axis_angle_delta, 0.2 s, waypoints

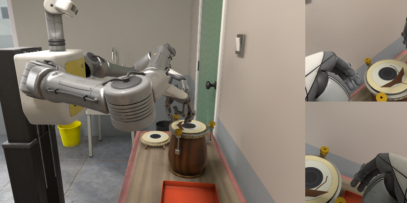R 546 -114 287, 3 10 -99, 97 -26 0, 39, tips 14 23 134, 25 79 135, 7 78 135, -11 43 71. L 547 120 309, -1 -33 -94, -93 35 -11, 40, tips 14 -23 134, 26 -79 135, 6 -79 135, -11 -44 71. Base. Camera 481 -928 595, -4 96 -28, 100 4 -1

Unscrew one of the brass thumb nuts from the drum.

right position: 0.0 1.1 -1.1; rotation: -0.31 0.15 -0.94 16.3; gripper: 4.0; thumb: 0.0 -0.1 0.0; index: 0.0 0.0 0.0; middle: 0.0 -0.1 0.0; ring: 0.0 0.0 0.0
left position: -0.1 -3.0 -1.8; rotation: 0.64 -0.14 -0.76 16.9; gripper: 3.9; thumb: 0.0 0.0 0.0; index: 0.0 0.0 0.0; middle: 0.0 0.0 0.0; ring: 0.0 0.1 0.0
base: 0.1 0.0 0.0
